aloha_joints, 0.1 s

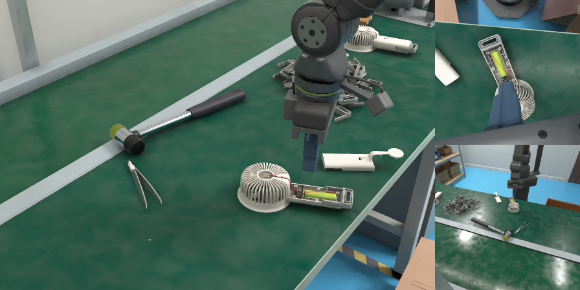R joints -49 28 118 1 34 -16, 261 278 84, -1 0 -100, -90 43 1, 0. Camera -392 491 573, 82 -9 -56, -11 -99 -1
[-0.853, 0.485, 2.062, 0.010, 0.597, -0.282, 0.00]

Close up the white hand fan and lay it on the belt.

[-0.822, 0.518, 2.071, 0.002, 0.548, -0.403, 0.00]
